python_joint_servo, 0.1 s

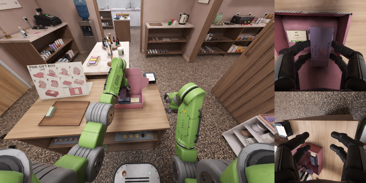R joints 4 -36 82 97 118 153 -67, 460 -214 174, 47 0 -88, -88 -1 -47, 52, tips 19 -34 147, 18 34 146, -18 34 146, -18 -35 147. L joints -10 28 65 17 125 141 45, 619 102 115, 0 0 -100, 0 100 0, 44, tips 18 31 146, 18 -29 146, -18 -29 146, -18 31 146. Torso joints 615. Base. Camera 113 -2 662, 68 -1 -73, -2 -100 0
right.servo_j([0.063, -0.633, 1.437, 1.689, 2.058, 2.665, -1.171])
right.gripper.move(0.052)
right.move_thumb(0.019, -0.034, 0.147)
right.move_index(0.018, 0.034, 0.146)
right.move_middle(-0.018, 0.034, 0.146)
right.move_ring(-0.018, -0.035, 0.147)
left.servo_j([-0.177, 0.492, 1.133, 0.293, 2.181, 2.466, 0.793])
left.gripper.move(0.044)
left.move_thumb(0.018, 0.031, 0.146)
left.move_index(0.018, -0.029, 0.146)
left.move_middle(-0.018, -0.029, 0.146)
left.move_ring(-0.018, 0.031, 0.146)
torso.move(0.615)
base.move(0.000, 0.000, 0.000)

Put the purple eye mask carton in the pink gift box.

left.servo_j([-0.177, 0.479, 1.112, 0.317, 2.196, 2.446, 0.808])
left.gripper.move(0.029)
left.move_thumb(0.018, 0.017, 0.142)
left.move_index(0.018, -0.011, 0.141)
left.move_middle(-0.018, -0.010, 0.141)
left.move_ring(-0.018, 0.012, 0.142)
